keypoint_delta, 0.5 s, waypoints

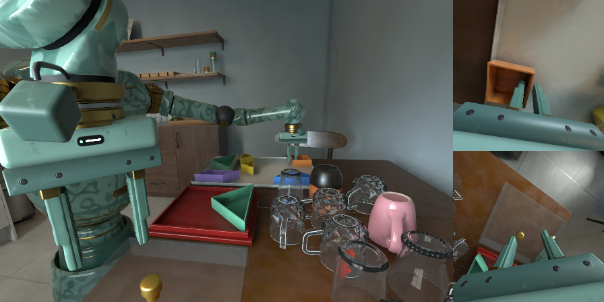R -125 136 191, 0 100 -1, -83 -1 -56, 50. L 272 279 906, 0 100 0, -99 0 13, 18. Base. Camera 310, -1 25 97, 100 5 0

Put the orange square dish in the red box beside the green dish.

R500500500 L501500500517500497481499502 B500500500
